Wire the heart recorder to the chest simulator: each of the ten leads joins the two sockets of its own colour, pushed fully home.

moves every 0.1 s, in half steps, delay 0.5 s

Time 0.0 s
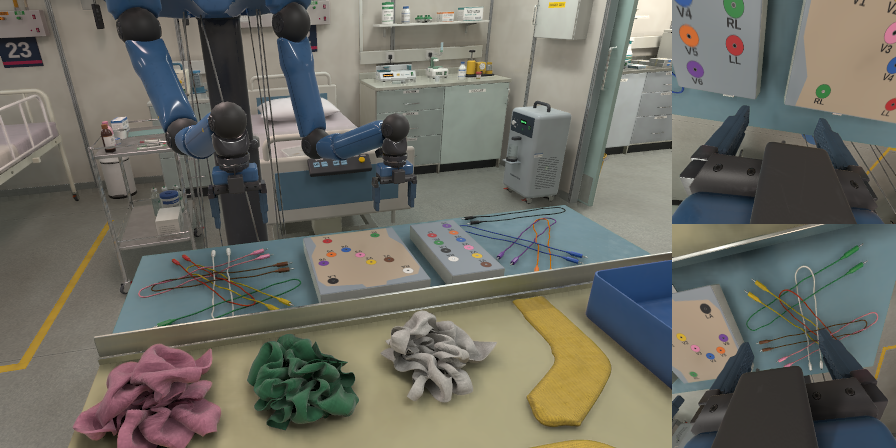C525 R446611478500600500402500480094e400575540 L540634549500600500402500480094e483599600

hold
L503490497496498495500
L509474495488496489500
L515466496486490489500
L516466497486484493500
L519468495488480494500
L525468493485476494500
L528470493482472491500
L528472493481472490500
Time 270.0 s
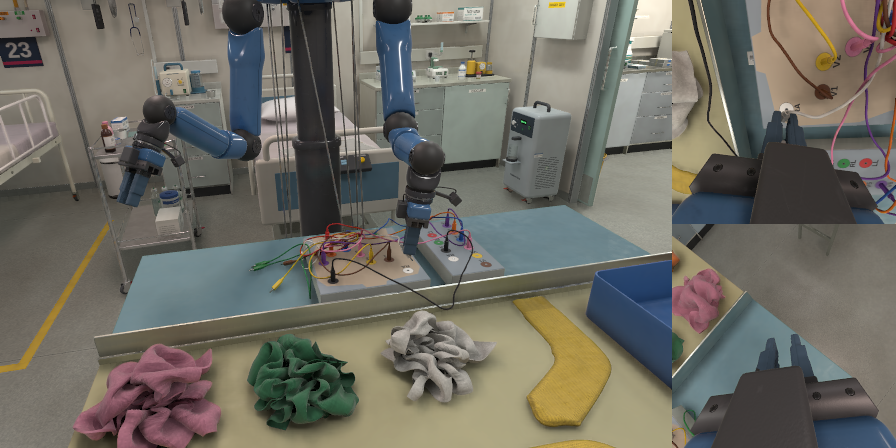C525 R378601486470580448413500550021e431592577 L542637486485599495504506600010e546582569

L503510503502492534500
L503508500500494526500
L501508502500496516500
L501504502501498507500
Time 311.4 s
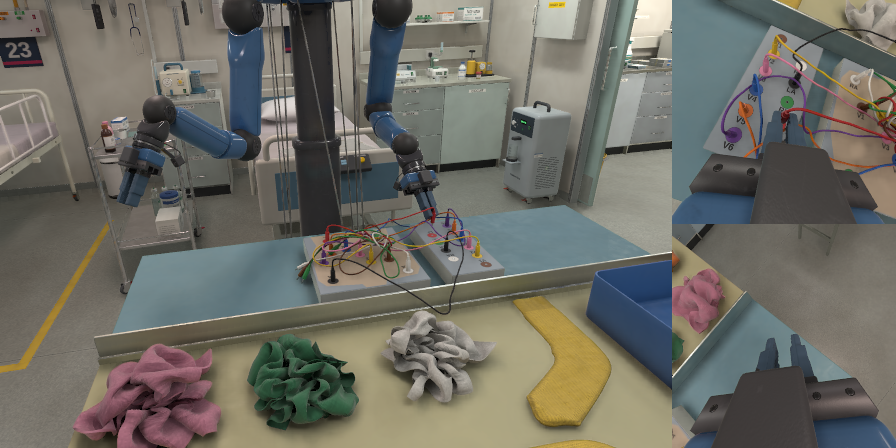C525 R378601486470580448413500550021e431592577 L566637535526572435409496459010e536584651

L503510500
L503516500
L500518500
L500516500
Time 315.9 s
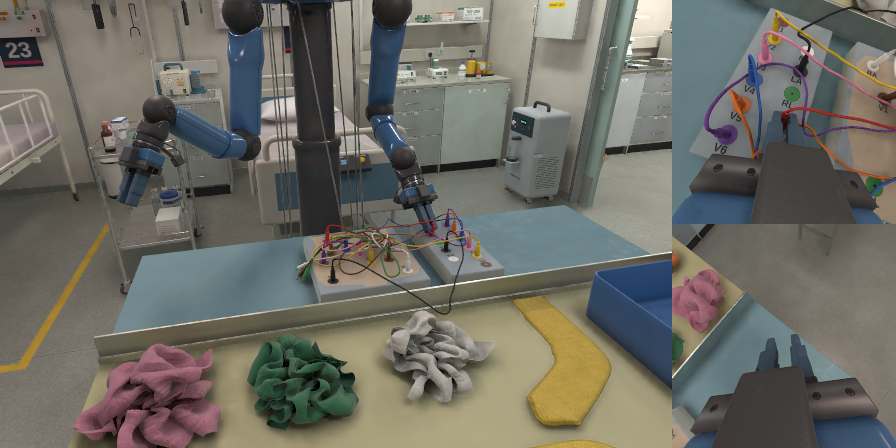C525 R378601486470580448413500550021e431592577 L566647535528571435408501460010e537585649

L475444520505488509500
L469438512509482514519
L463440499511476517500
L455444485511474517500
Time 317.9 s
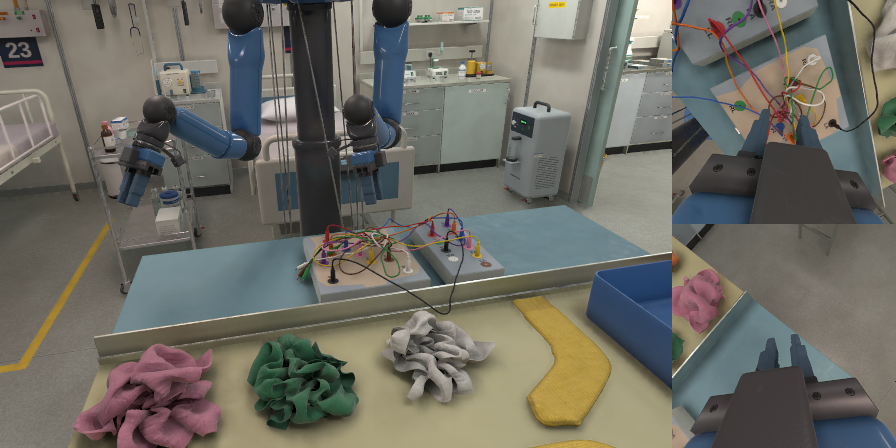C525 R378601486470580448413500550021e431592577 L522615513514597480464487408040e538591596

L462530466513478515500
L478532482509482514500
L492520494505488509500
hold
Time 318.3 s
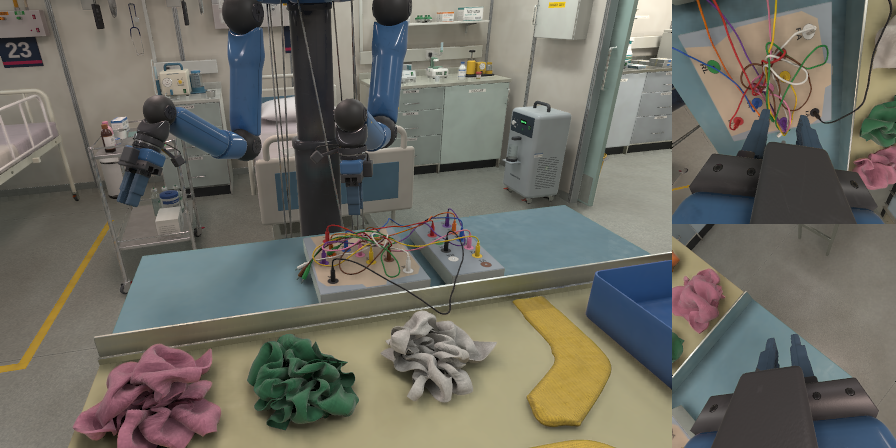C525 R378601486470580448413500550021e431592578 L510617501502600491486491401040e533586580

hold
hold
L498502517
L498506535
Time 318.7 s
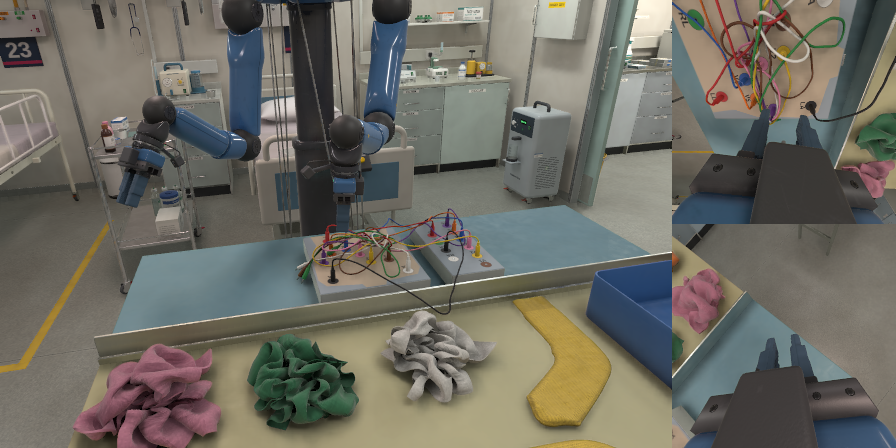C525 R378601486470580448413500550021e431592577 L502624494492600500502501400040e530581569

L499508542498502501500
L499506542
L499506542
L500506538
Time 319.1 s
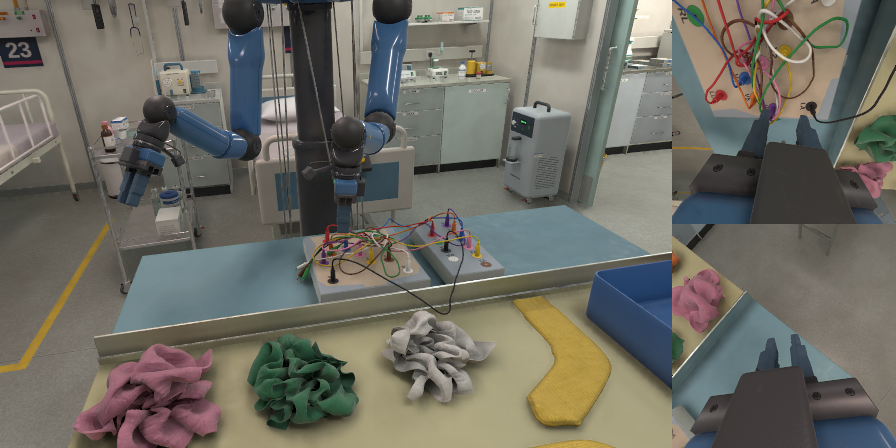C525 R378601486470580448413500550021e431592577 L502624495492600500503500400040e530581569

L501504523
hold
hold
hold
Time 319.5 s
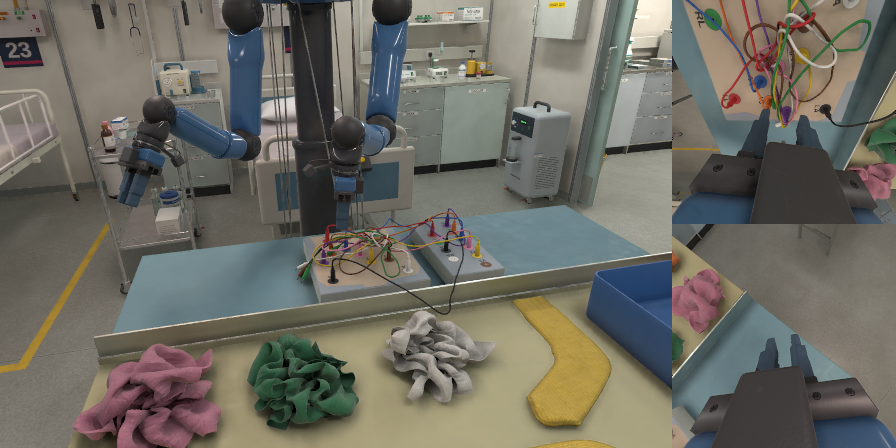C525 R378601486470580448413500550021e431592577 L502625504491600499502500400040e532585577

L500500500
L488502502497500497471
L469508500493500495500
L455516498492500494500
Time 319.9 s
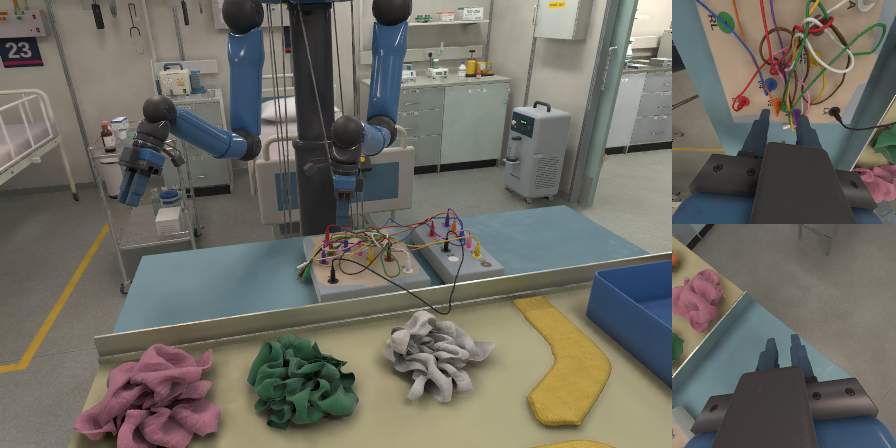C525 R378601486470580448413500550021e431592577 L502626508491600500502500400040e533587582

L447526502491498492500
L448538503491498492500
L458548503491500492500
L471554503493500495500
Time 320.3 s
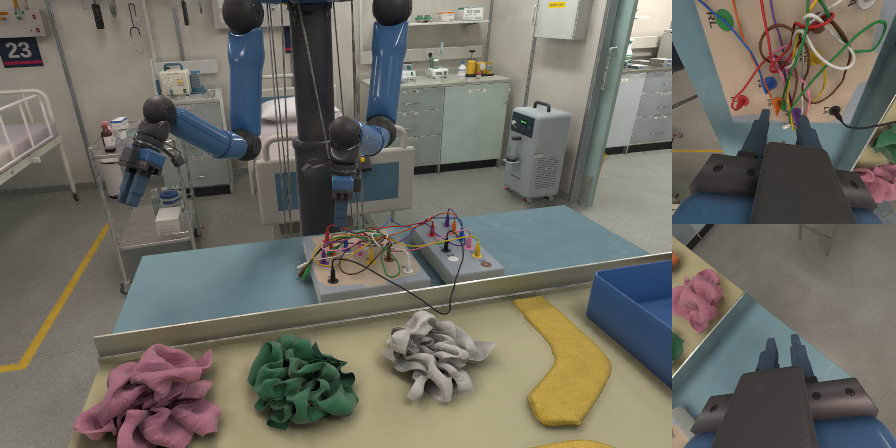C525 R378601486470580448413500550021e431592577 L500627508493600498502498400040e532587582

L487556503496500498500
L498548501
L502536499
L503524495
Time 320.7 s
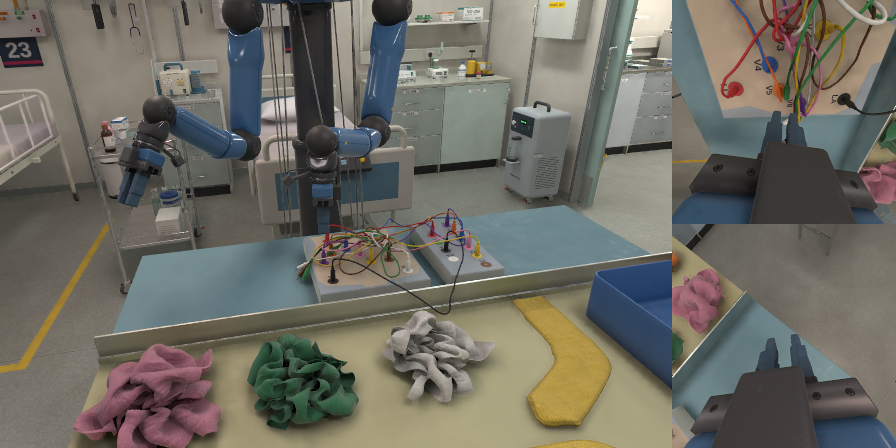C525 R378601486470580448413500550021e431592577 L489634508499600492503492400011e528587583

L504512489
L504506489
L504506492
L503508495
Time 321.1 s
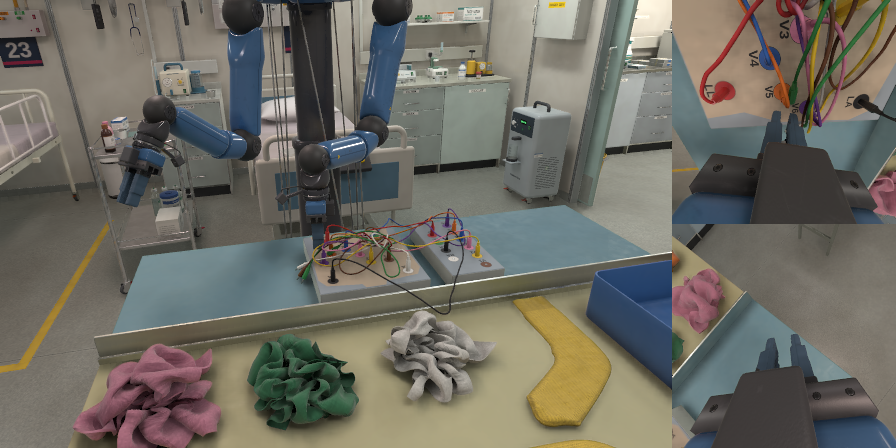C525 R378601486470580448413500550021e431592577 L486645509501599489502489401011e526587584

L502510499
L500510500
hold
L500500500
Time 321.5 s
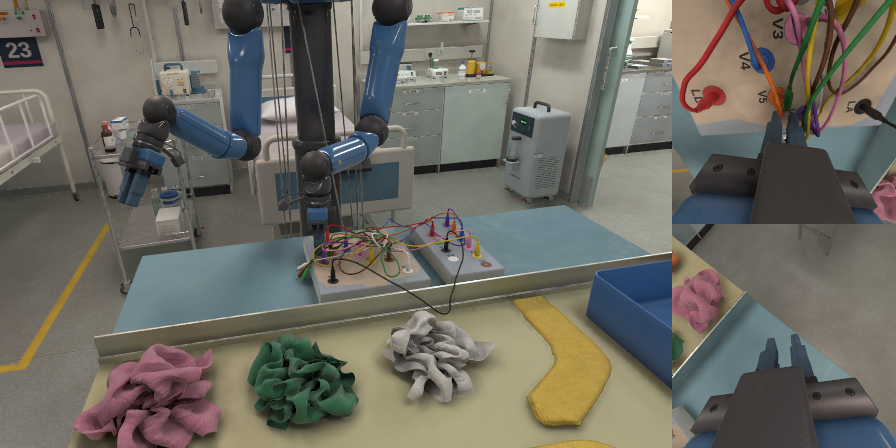C525 R378601486470580448413500550021e431592577 L487648506501599489502489401011e526586582

L500500500500500500489
hold
hold
hold
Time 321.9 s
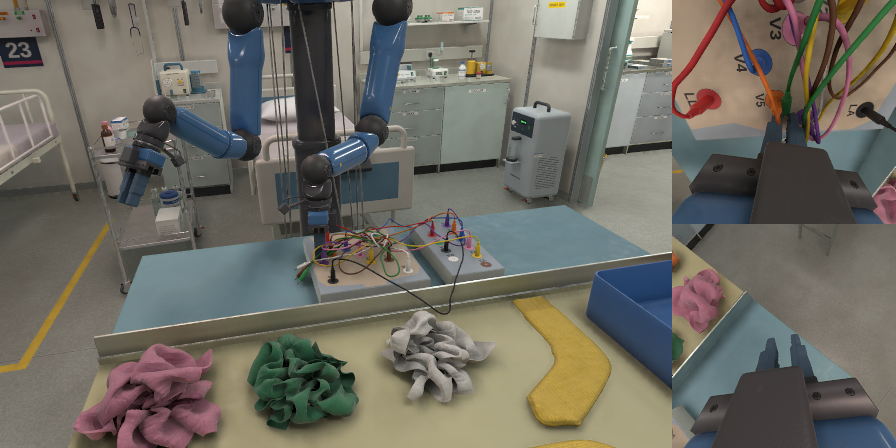C525 R378601486470580448413500550021e431592577 L487650506501599489502489401011e526586582

hold
hold
hold
hold
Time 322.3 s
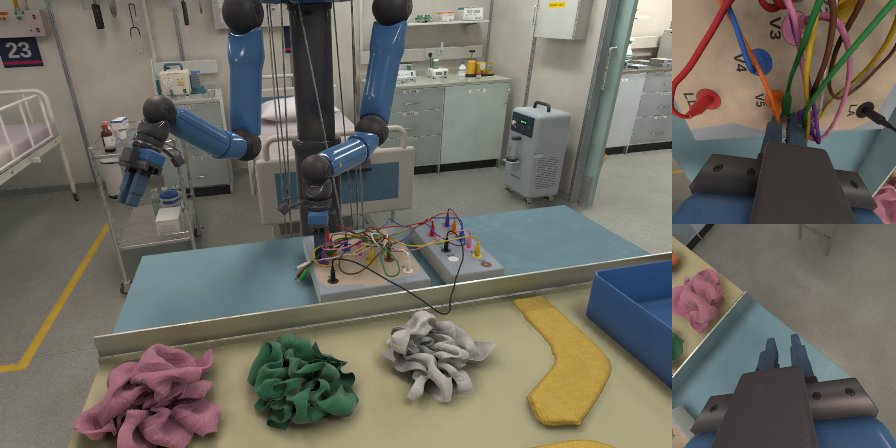C525 R378601486470580448413500550021e431592577 L487650506501599489502489401011e526586582

hold
L490498500502500506500
L477496501503502510500
L466496499503502513500
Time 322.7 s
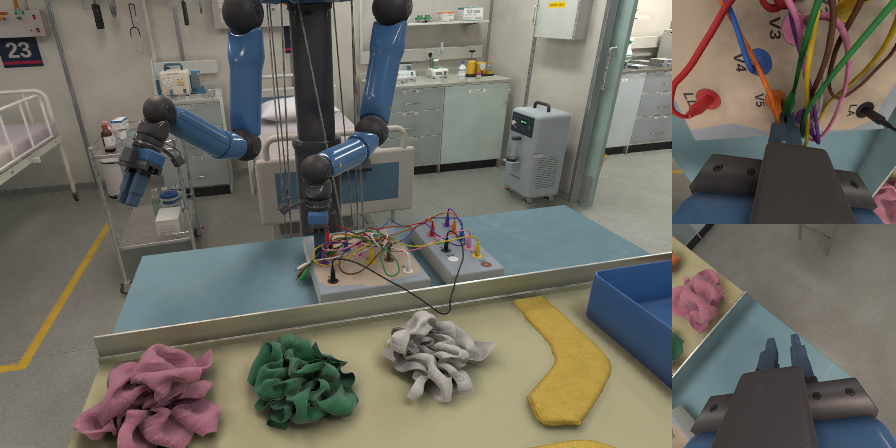C525 R378601486470580448413500550021e431592577 L487650506501599489502489401002e526586582

L454496501503502513500
L444496501503502513500
L439500504503504513500
L430504506503504513500
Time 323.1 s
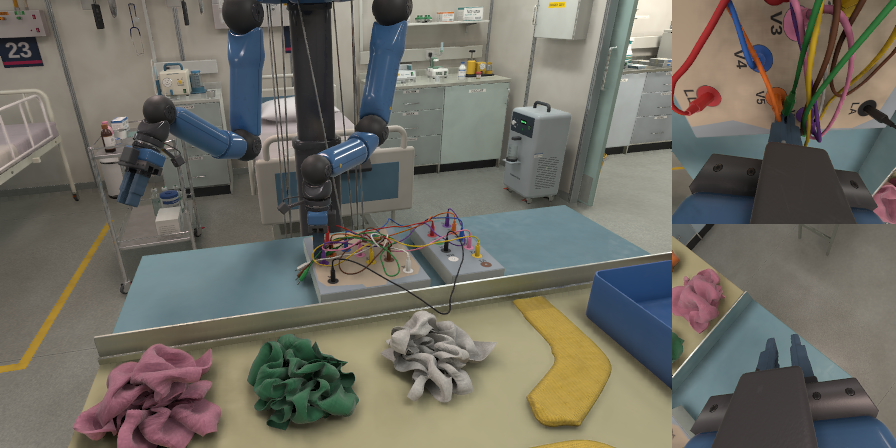C525 R378601486470580448413500550021e431592577 L486650506498600490503490401002e526586582

L423508506503502513500
L421514508503502513500
L424520511503502513500
L434524510503502513500
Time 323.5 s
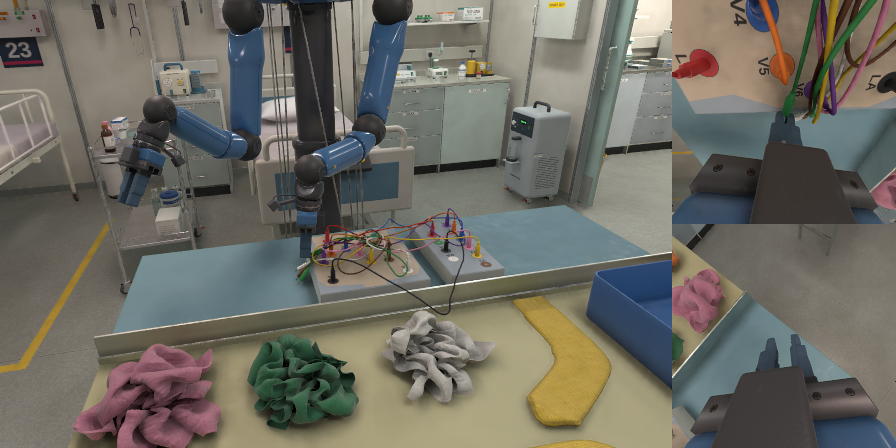C525 R378601486470580448413500550021e431592577 L476649506488599493502493400002e524585579

L444524507503502513500
L455524505503502513500
L467524507504502515500
L477520506504502515500
